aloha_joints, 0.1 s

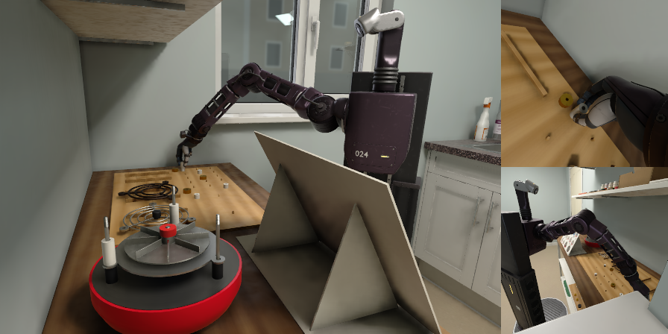R joints 29 119 -98 78 86 -21 96, 57 -742 42, 11 -4 -99, -34 -94 0, 16, tips 13 25 105, 20 52 106, 5 53 105, -8 34 55, -18 33 50. Torso joints 634. Base. Camera 1078 114 375, -86 -45 -25, -47 88 2
[0.507, 2.072, -1.717, 1.358, 1.509, -0.370, 1.675, 0.19, 0.013, 0.025, 0.105, 0.020, 0.052, 0.106, 0.005, 0.053, 0.105, -0.008, 0.034, 0.055, -0.018, 0.033, 0.050, 0.634, 0.000, 0.000, 0.000]

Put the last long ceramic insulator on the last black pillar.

[0.507, 2.072, -1.716, 1.358, 1.510, -0.372, 1.674, 0.00, 0.013, 0.030, 0.105, 0.020, 0.047, 0.106, 0.005, 0.048, 0.105, -0.009, 0.033, 0.055, -0.018, 0.033, 0.050, 0.634, 0.000, 0.000, 0.000]
